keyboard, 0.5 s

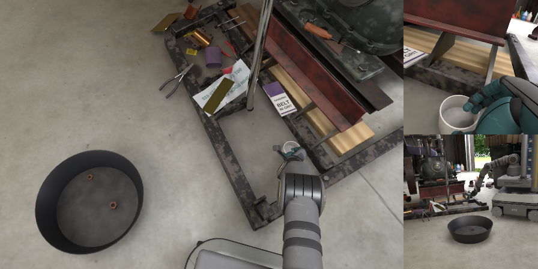R 352 1016 463, -19 85 50, 93 -1 36, 33, tips 13 19 104, 17 60 106, 4 68 105. Camera 1084, 2 88 47, 100 -2 0

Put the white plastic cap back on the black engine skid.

> d4 r72 s13 x3 middle 0 -6 0
